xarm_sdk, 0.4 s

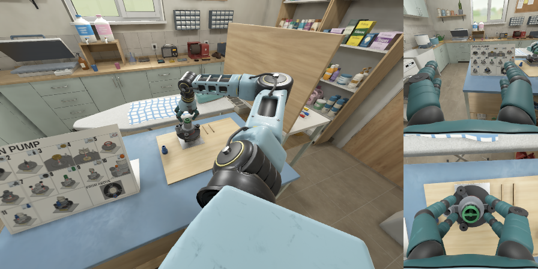R 412 -592 1007, 25 -23 -94, -72 -69 -2, 49, tips 19 -33 131, 19 33 131, -19 33 131, -19 -33 131. L 369 362 1201, 78 -63 -7, -63 -77 -6, 112, tips 19 66 131, 19 -66 131, -19 -66 131, -19 66 131. Base. Head -65 42. Camera 86 -77 1423, 31 -67 -67, -91 -42 0
right.set_servo_cartesian([411.7, -591.5, 1006.9, -178.6, -19.8, -46.5])
right.set_gripper_position(375)
right.move_thumb(18.7, -32.7, 131.0)
right.move_index(18.6, 32.7, 131.3)
right.move_middle(-18.6, 33.0, 131.2)
right.move_ring(-18.6, -33.1, 131.0)
left.set_servo_cartesian([369.3, 361.6, 1201.2, -138.4, -84.5, -80.6])
left.set_gripper_position(850)
left.move_thumb(18.6, 66.1, 131.0)
left.move_index(18.6, -66.1, 131.0)
left.move_middle(-18.6, -66.1, 131.0)
left.move_ring(-18.6, 66.2, 131.0)
base.move(0.0, 0.0, 0.0)
head.move(-65.4, 42.2)

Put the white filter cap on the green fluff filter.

right.set_servo_cartesian([381.0, -602.9, 1039.0, -179.2, -16.6, -39.2])
right.set_gripper_position(404)
right.move_thumb(18.7, -34.7, 131.0)
right.move_index(18.6, 34.7, 131.3)
right.move_middle(-18.6, 35.0, 131.2)
right.move_ring(-18.6, -34.5, 131.0)
left.set_servo_cartesian([369.3, 361.7, 1201.2, -137.9, -84.6, -81.2])
